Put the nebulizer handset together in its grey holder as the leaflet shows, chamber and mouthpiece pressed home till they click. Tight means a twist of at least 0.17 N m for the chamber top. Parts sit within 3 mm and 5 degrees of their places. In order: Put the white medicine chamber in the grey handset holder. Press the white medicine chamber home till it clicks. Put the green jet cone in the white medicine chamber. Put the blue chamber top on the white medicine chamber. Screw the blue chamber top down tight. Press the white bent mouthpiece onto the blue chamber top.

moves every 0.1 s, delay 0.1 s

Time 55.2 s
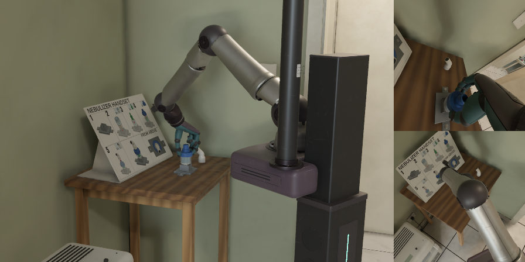C512 R489625742500600500583500556044t516514625i524572625m507573625r490542556l478542551e513515672

R503499498499564500500e494549531
R502499498499560500500t501516498i499493499m500494498r500501500
R502499498499548500500t500506499i500497499m500497499
R502499498499535500500t500499500i500501500m500501500r500499500
R502499498499519500500t500497500i500503500m500503500r500499500
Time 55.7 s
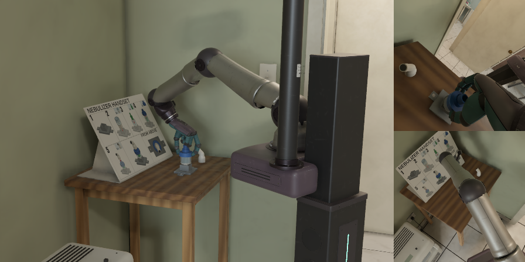C512 R489625742500600500596500472045t515513624i525572625m507574625r490543556l478542551e511533683

R502499499500509500500t500496500i500505500m500505500
Rt500492500i499514500m500511500r500498502l500499501
Ri499511500r500499506l501498505
Rt500498500i499507500r500499505l500499504
Rt500503500i500501500r500500504l500499503
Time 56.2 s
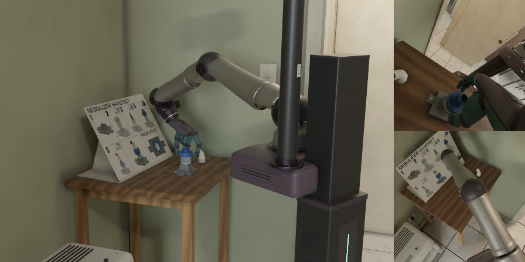C512 R489625741500600500592500460065t515504625i524585625m507584625r490540560l478540554e511537686

Rr500500502l501498503
Rr500500502l501498503
R502499500r500500502
Rr500500502
Rr500500502l500501501
Rr500500502
R501500500l500501501
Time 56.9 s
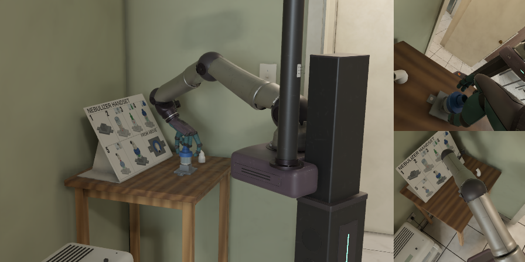C512 R489625742500600500592500460063t515508625i524585626m507585625r490540565l479538558e511537686

hold
R501500499500497500500
R500499499500490500500
R500499499500479501500
R500499500500464501500
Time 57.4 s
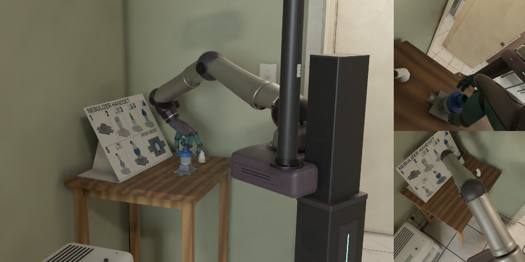C512 R489625742500600499594500466063t515508625i524585626m507585625r490540566l478539559e511536686

R501499500500451500500e498465476
R501499500501442500500
R500499501501438500500
R500499501501436500500
R499499501500436500500e516460479
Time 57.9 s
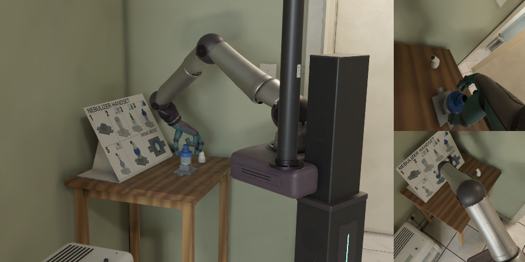C512 R489625742499600499591501541063t515508625i524585626m507585625r490540566l478539559e511522676

R500499500500436500500
R499499500500436500500
R499499499501436501500
R499499499501436501500e523479498
R500499498500436501500
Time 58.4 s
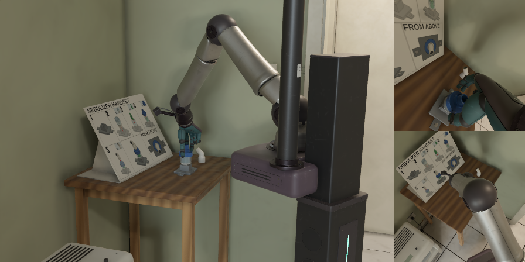C512 R488625743501600500518500598063t515508625i524585626m507585625r490540566l478539559e519507669

R500500498500436500500
R500500498500436501500e522498517
R500500498500436501500
R501499499499436501500
R502499499499436501500
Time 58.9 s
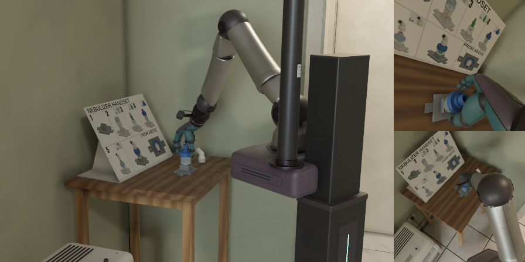C512 R487625742501600501430500571063t515508625i524585626m507585625r490540566l478539559e528503673

R502500498499436500500
R502500498500436501500
R502499498500436501500
R503499498499436500500
R503500499499436500500
